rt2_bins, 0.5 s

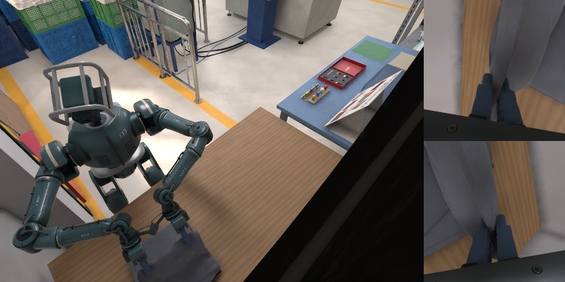R 603 -122 970, 64 -5 -77, 77 -2 64, 8. L 604 51 975, 65 -2 -76, -76 3 -65, 8. Base. Camera 942 -27 1945, -54 36 -76, 60 80 -5

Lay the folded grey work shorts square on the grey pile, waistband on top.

0 103 129 105 128 118 128 245 103 128 105 128 118 128 244 128 128 128
